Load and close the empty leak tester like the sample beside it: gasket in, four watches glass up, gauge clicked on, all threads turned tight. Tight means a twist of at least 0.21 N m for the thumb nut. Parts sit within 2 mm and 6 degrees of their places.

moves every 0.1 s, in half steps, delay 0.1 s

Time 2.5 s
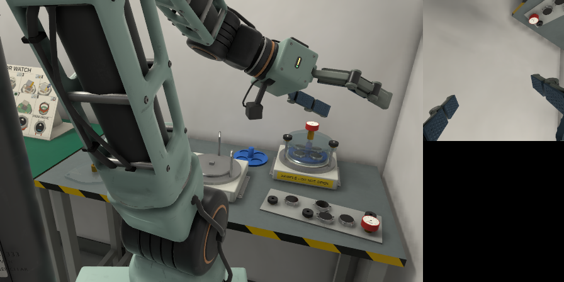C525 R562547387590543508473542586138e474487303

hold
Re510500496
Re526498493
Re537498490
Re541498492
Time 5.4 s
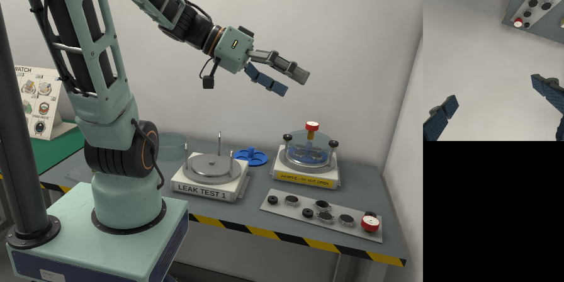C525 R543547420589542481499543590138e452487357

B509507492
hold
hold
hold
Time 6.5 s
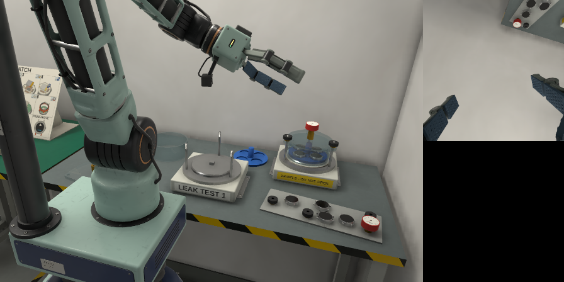C525 R543547422588543480500542591138e451486361

R499508528502504509500
R496512537505506512500e524486538
R492514545505508514500e526484546
R489516556504508516500e524484559
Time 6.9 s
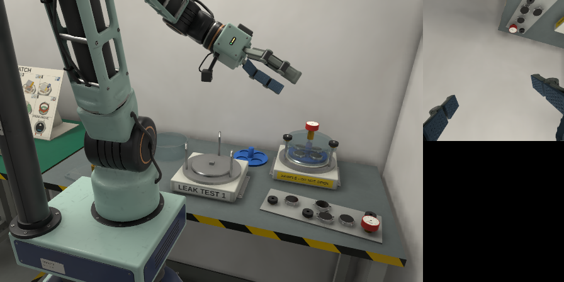C525 R542549429584550478500540592138e455483370

R483518564505508517500e522484569
R478520571505510517500e521486576
R471522584508510517500e516490586
R458516620515506511500
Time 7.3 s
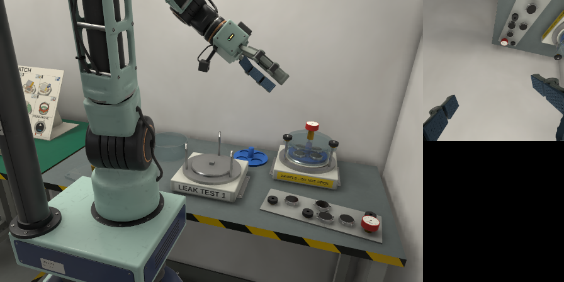C525 R538553443575561474502537593138e459480387

R438512654524502505500
R419520675529500506500
R400532678531500510500
R383544675529500514500
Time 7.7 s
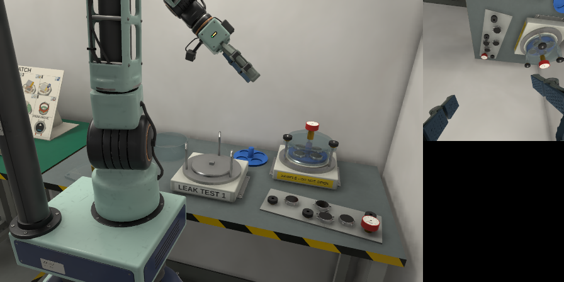C525 R521558482569570485503518598138e459482411

R365558667529500520500e490528604
R349570655527500524500e490534599
R338576640524502529500e487540596
R332580621521506532500e485544590
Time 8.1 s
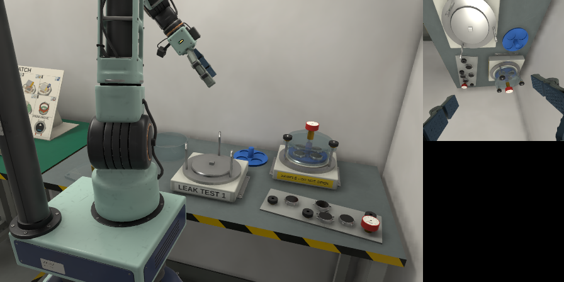C525 R489572515556583498504500600138e456489434

R327582604518508535500e482548584
R328580587514508536500e481552574
R333574569511510536500e483552567
R343566554508512536500e485550557
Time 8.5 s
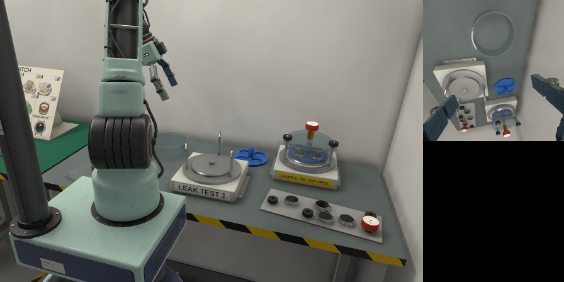C525 R457587533537593503511493599138e451501452

R354560542506514536500e485548552
R370552530503512533500e487544542
R386542523502512528500e490542536
R406532516500512524500
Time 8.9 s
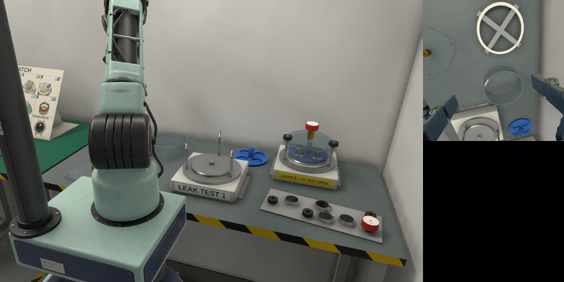C525 R427599542515599502523495597138e447512463

R426524511499510520500
R443518506499506517500
R463512504500504511500
R483506502500502506500
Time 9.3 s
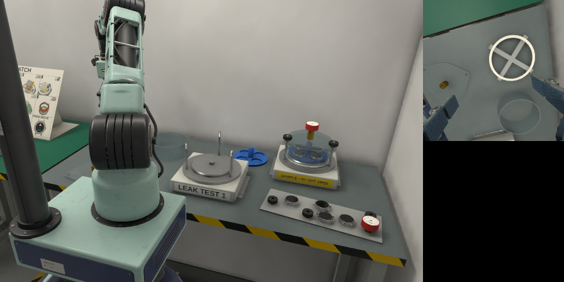C525 R412605544502600500530499596138e445518466

hold
hold
hold
hold
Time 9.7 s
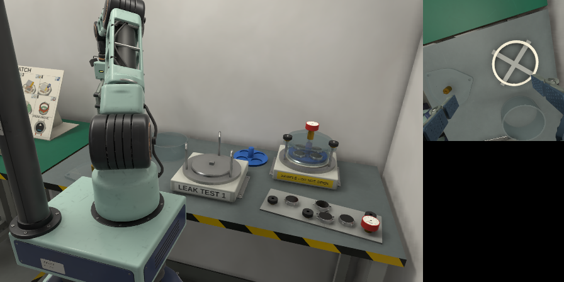C525 R410605544500600500530500595138e445518466

R500520500500500500476
R500544500500500500460
R500560500500500500460
R500562500501500501460
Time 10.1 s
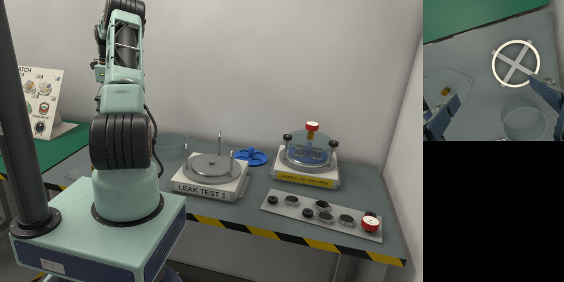C525 R410611544500600500530500595120e445520468

R500564497501500501460
R501564499500500500460
R500558500500500500460
R500548500500500500460
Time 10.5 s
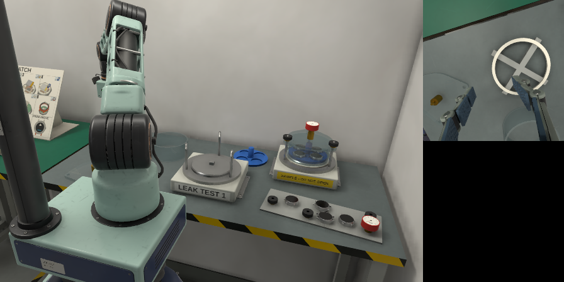C525 R410627544500600500530500595056e445525471

R501526499
hold
hold
hold
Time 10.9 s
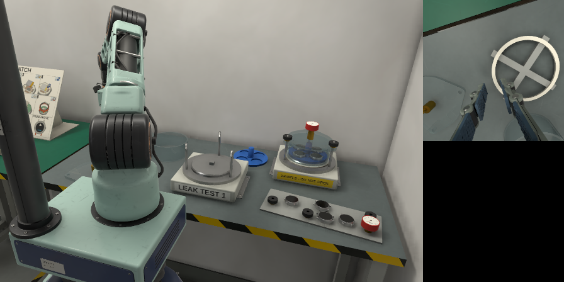C525 R410630544500600500530500595030e445526472

hold
R499512501
R497526503503500500500
R496538504
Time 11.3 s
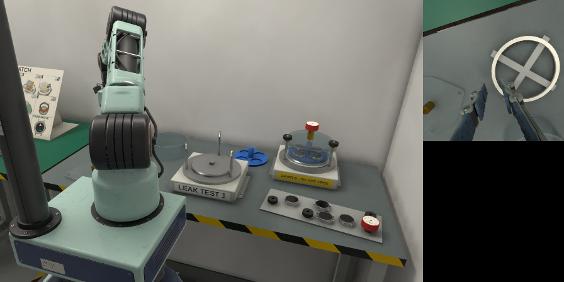C525 R410634545500600501530499595030e444527472

R496542504
R497536503
R499526501
R500514500
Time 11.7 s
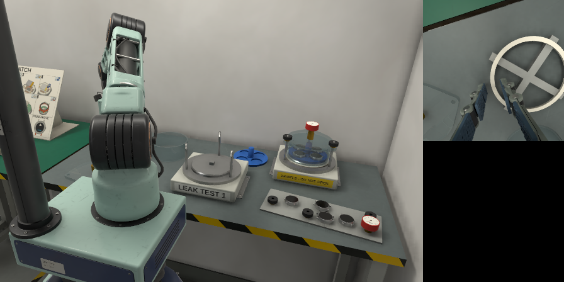C525 R410640545500600501530499595030e443531474

R500506500
hold
R500500500501500501470
hold
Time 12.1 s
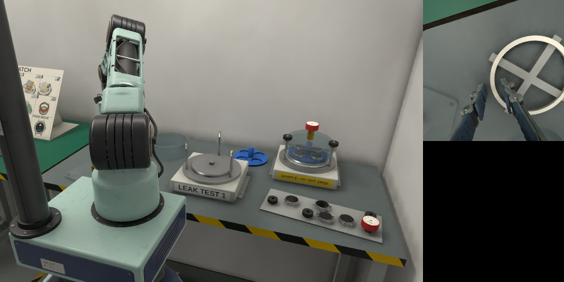C525 R410641545499600502530499595023e444531474

hold
hold
hold
hold
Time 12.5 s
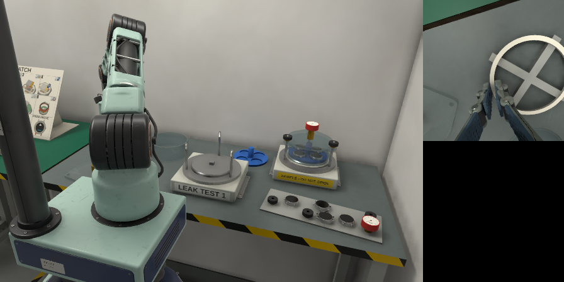C525 R410641545499600502530499595008e444531474

hold
hold
R504484496
R515466489
R528444477
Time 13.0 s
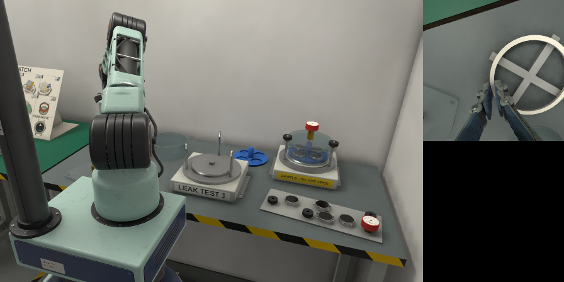C525 R412636543499600502530498595008e445528473

R543432466
R550424460
R553422457
R553422457
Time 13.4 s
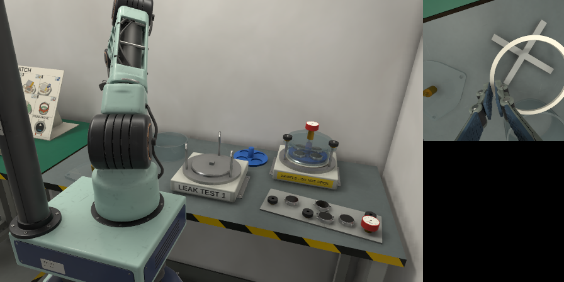C525 R421622536499600503530498595008e453512463

R554424456
R559428452
R563436450
R569448445
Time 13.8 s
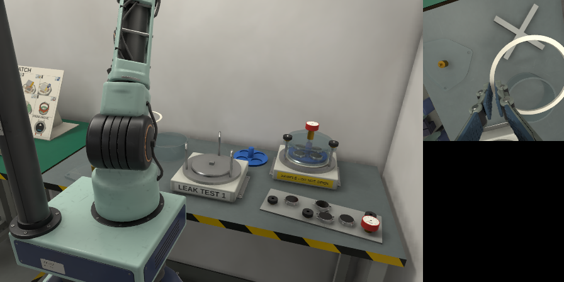C525 R434607525499600503530498595008e460499449

R573458441
R576470438
R578480437
R579490436
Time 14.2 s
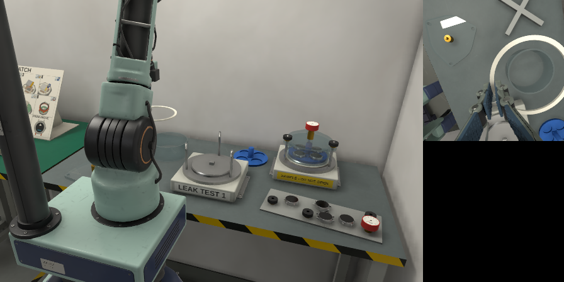C525 R452600510499600502530498595008e465490434

R582496436
R584500434
R581502434
R581504434
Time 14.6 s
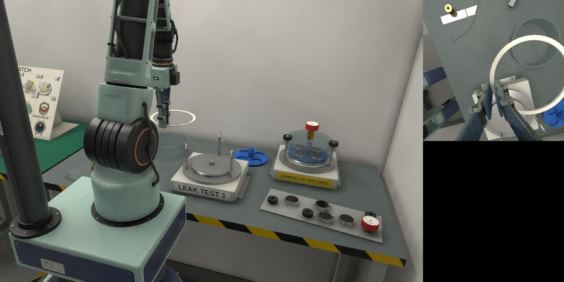C525 R470600496499600502530498595008e467485422

R579504436
R581506434
R579506436
R578506437
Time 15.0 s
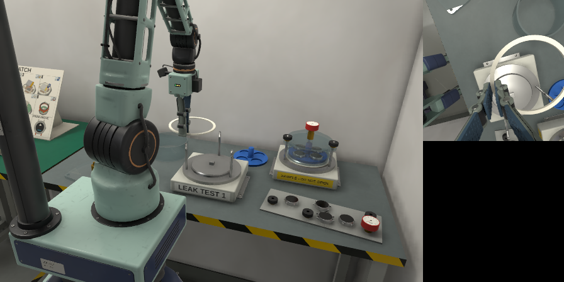C525 R485601483499600502530498595008e467482412

R572506442
R557506456
R538506471
R519502485
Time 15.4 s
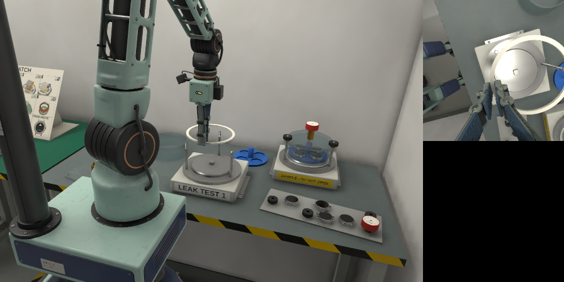C525 R497602473500600502530499595008e467482408

hold
hold
hold
R497514500
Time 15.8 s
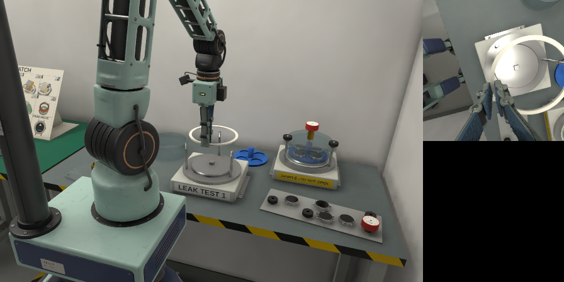C525 R498603472500600501530499595008e467482408

R494532500
R496552501496502501500
R499564501491502502500
R503570503490500504500
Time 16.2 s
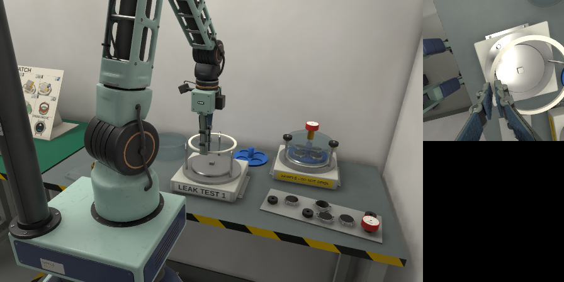C525 R497613472499600497531503595008e473484416

R503566503490500504500
R500550500493500501500
R499534501497500500500
R499522499
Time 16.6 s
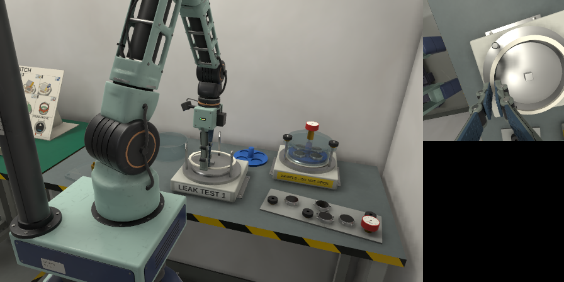C525 R498625473497600492531509595008e479489426

R500518500
R500512500
hold
hold
